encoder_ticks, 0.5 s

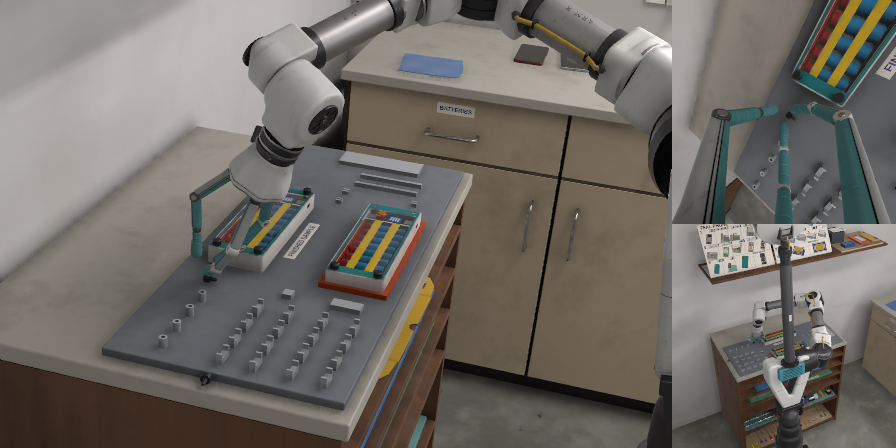R joints 117 27 -116 93 -99 63 70, 676 -58 48, 46 -2 -89, -89 1 -46, 22, tips 0 -18 200, 15 9 200, -16 9 200. Torso joints 269. Base. Camera 110 1169 757, 27 -86 -43, -94 -33 7
3378,2354,726,3102,924,2761,2842,22,0,-18,200,15,9,200,-16,9,200,269,0,0,2048

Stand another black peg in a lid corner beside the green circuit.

3291,2272,779,2769,1233,2966,2503,22,0,-18,200,15,9,200,-15,9,199,268,0,0,2048
